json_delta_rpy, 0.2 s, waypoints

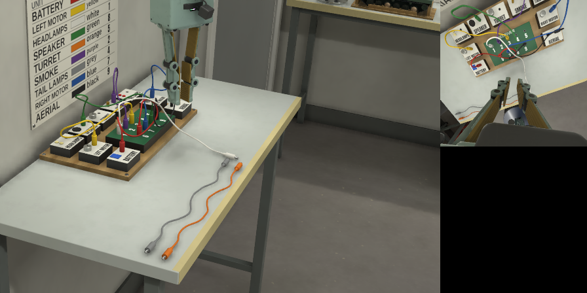R 873 -275 938, -5 2 -100, -51 -86 1, 23. Camera 310 1178 1577, 27 -86 -44, -94 -34 8

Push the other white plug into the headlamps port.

{"arm": {"position": {"x": -38.3, "y": -20.5, "z": -16.3}, "rotation": {"roll": 4.8, "pitch": 8.5, "yaw": 14.2}}}
